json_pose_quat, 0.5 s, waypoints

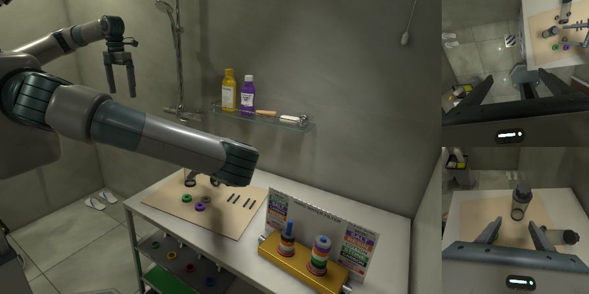R 589 -217 100, 18 67 -72, 97 -26 0, 76. L 490 103 445, 0 0 -100, 0 -100 0, 128. Base. Camera -158 -860 678, 75 52 -41, 57 -82 1
{"right": {"position": [0.589, -0.217, 0.100], "rotation": [0.228, -0.736, -0.564, -0.296], "gripper": 0.076}, "left": {"position": [0.490, 0.103, 0.445], "rotation": [0.001, -1.000, 0.000, 0.001], "gripper": 0.128}, "base": [0.000, 0.000, 0.000]}

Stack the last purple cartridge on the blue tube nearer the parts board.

{"right": {"position": [0.536, -0.271, 0.085], "rotation": [0.062, -0.878, -0.459, -0.117], "gripper": 0.060}, "left": {"rotation": [0.000, -1.000, 0.000, 0.001]}}
